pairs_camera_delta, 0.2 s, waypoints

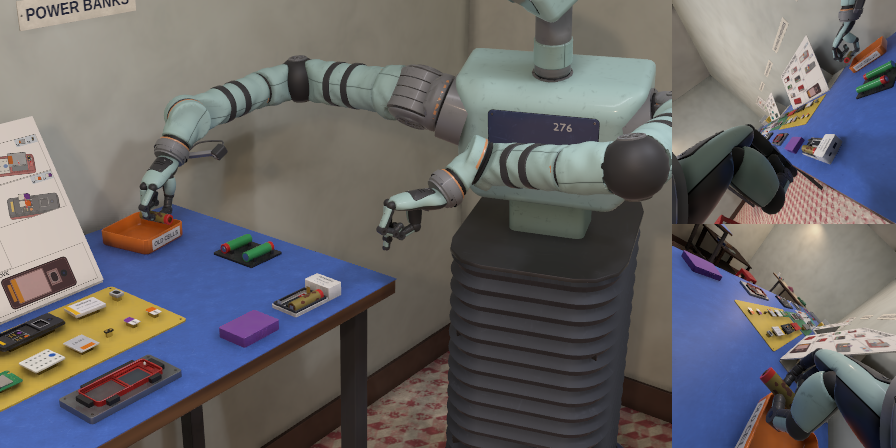R -322 -6 1746, -7 97 23, -48 16 -86, 5, tips 15 27 90, 15 53 91, 5 38 53. L 82 34 1563, -37 91 19, 83 24 50, 0, tips 18 -37 67, 15 -38 104, 5 -36 62. Base. Camera 1529, -1 -93 -38

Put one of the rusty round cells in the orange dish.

R: position x=-44 y=-2 z=+38 rotation rx=+0.5 ry=+13.5 rz=+5.7 grip=-5 thumb thumb_x=+1 thumb_y=+6 thumb_z=-3 index index_x=+1 index_y=-6 index_z=-3 middle middle_x=+0 middle_y=+0 middle_z=+1 | L: position x=-1 y=+0 z=+0 rotation rx=-0.5 ry=-0.5 rz=-0.1 thumb thumb_x=+0 thumb_y=-1 thumb_z=+0 index index_x=+0 index_y=-1 index_z=+1 middle middle_x=+0 middle_y=+0 middle_z=+0 | base forward=+0 left=-1 turn_left=+0.1
